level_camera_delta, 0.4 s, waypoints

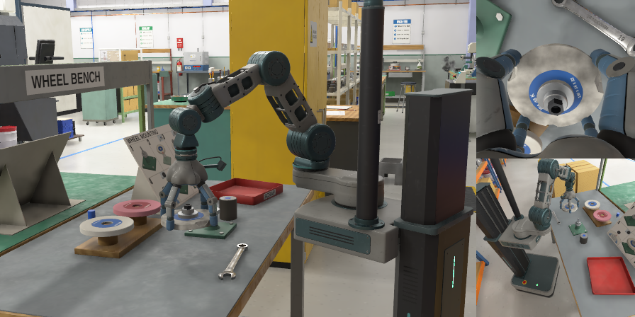R -141 439 1459, 0 100 1, -50 1 -87, 142, tips 0 -80 158, 81 0 158, 0 81 158, -81 0 158. Base. Camera 550, 0 19 98, 100 1 0

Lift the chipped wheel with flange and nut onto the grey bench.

R499564496500546501485t500534501i447500497m500447498r553500498 B500500500
